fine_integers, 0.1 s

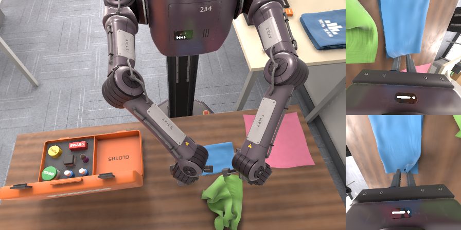R 479 -84 26, -38 0 -93, 93 0 -38, 15. L 474 147 28, -53 0 -85, -85 0 53, 15. Base. Camera 770 -135 939, -50 5 -86, 12 99 -2
47941,-8425,2558,-20129,-20090,3980,1456,47418,14654,2758,19020,-19075,-5477,1493,0,0,0

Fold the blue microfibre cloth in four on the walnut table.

48457,-8496,2532,-20252,-20224,3713,1456,47944,14676,2733,19221,-19282,-5203,1493,3,2,2
